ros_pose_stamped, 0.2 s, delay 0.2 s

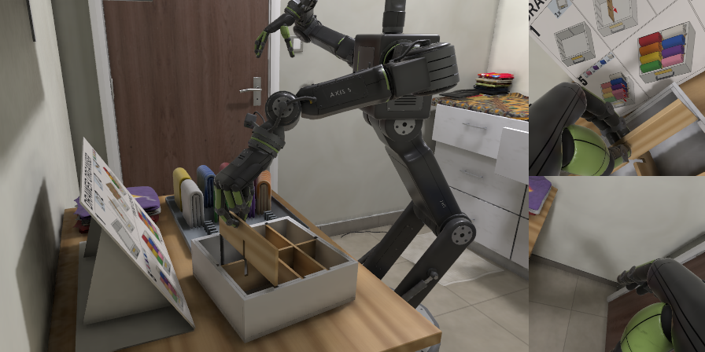R 364 -187 425, 0 0 -100, 100 0 0, 96, tips 15 -12 123, 21 106 124, 4 106 125, -13 107 122, -28 104 102. L 507 583 153, -6 4 -100, -90 -43 3, 1, tips 15 -38 124, 23 -54 125, 7 -54 125, -10 -42 56, -22 -41 51. Base. Camera 507 1311 488, -7 -94 -32, -100 7 0
right_pose: {position: {x: 0.3639, y: -0.1869, z: 0.4248}, orientation: {x: -0.707, y: -0.707, z: 0.001, w: 0.001}}
right_gripper: {position: 0.0960}
right_thumb: {thumb_x: 0.0150, thumb_y: -0.0120, thumb_z: 0.1231}
right_index: {index_x: 0.0211, index_y: 0.1057, index_z: 0.1242}
right_middle: {middle_x: 0.0040, middle_y: 0.1063, middle_z: 0.1253}
right_ring: {ring_x: -0.0125, ring_y: 0.1067, ring_z: 0.1216}
right_little: {little_x: -0.0281, little_y: 0.1044, little_z: 0.1022}
left_pose: {position: {x: 0.5068, y: 0.5828, z: 0.1535}, orientation: {x: -0.846, y: 0.532, z: 0.036, w: 0.003}}
left_gripper: {position: 0.0011}
left_thumb: {thumb_x: 0.0149, thumb_y: -0.0382, thumb_z: 0.1241}
left_index: {index_x: 0.0235, index_y: -0.0544, index_z: 0.1250}
left_middle: {middle_x: 0.0068, middle_y: -0.0543, middle_z: 0.1253}
left_ring: {ring_x: -0.0098, ring_y: -0.0419, ring_z: 0.0561}
left_little: {little_x: -0.0218, little_y: -0.0414, little_z: 0.0507}
base: {forward: 0.0000, left: 0.0000, turn_left: 0.000}

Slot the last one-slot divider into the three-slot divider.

right_pose: {position: {x: 0.3635, y: -0.1869, z: 0.4249}, orientation: {x: -0.707, y: -0.707, z: 0.001, w: 0.000}}
left_pose: {position: {x: 0.5065, y: 0.5827, z: 0.1472}, orientation: {x: -0.846, y: 0.532, z: 0.039, w: 0.004}}
left_gripper: {position: 0.0005}
left_thumb: {thumb_x: 0.0169, thumb_y: -0.0538, thumb_z: 0.1184}
left_index: {index_x: 0.0226, index_y: -0.0478, index_z: 0.1230}
left_middle: {middle_x: 0.0054, middle_y: -0.0475, middle_z: 0.1222}
left_ring: {ring_x: -0.0099, ring_y: -0.0421, ring_z: 0.0560}
left_little: {little_x: -0.0215, little_y: -0.0414, little_z: 0.0506}
